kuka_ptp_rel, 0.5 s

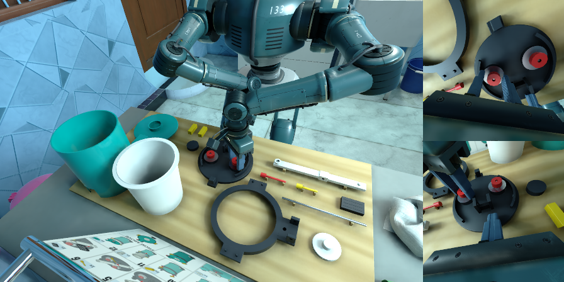R joints 87 -4 -127 123 -146 104 144, 353 -7 35, 79 -8 -61, -10 -100 0, 0. L joints 91 21 -106 95 -91 74 35, 449 50 47, 2 0 -100, -63 -78 -1, 38. Torso joints 363. Base. Camera 874 213 583, -62 -36 -70, -42 90 -9

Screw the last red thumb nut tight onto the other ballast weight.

R: PTP_REL {A1 0.10, A2 0.06, A3 0.11, A4 0.11, A5 0.09, A6 0.03, A7 -0.05}
R: GRIP(0.4)
L: PTP_REL {A1 -0.26, A2 0.00, A3 0.48, A4 -0.37, A5 0.24, A6 0.53, A7 60.14}
SET_torso({t1 -0.9})
